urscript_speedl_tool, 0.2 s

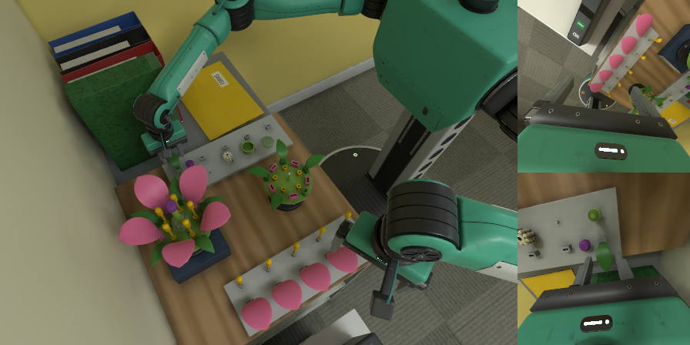R -268 845 538, 0 100 -1, -86 0 -50, 43. L 179 558 139, 0 100 0, -82 0 58, 110. Base. Camera 1716, -1 87 50, 100 1 0

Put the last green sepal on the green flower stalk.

speedl(in_tool([0.005, 0.003, 0.038, 0.00, 0.00, 0.05]), a=5) # right
rq_move(155) # right
speedl(in_tool([0.000, 0.000, 0.000, 0.00, 0.00, 0.00]), a=5) # left
rq_move(0) # left
set_base([0.000, 0.000, 0.00])
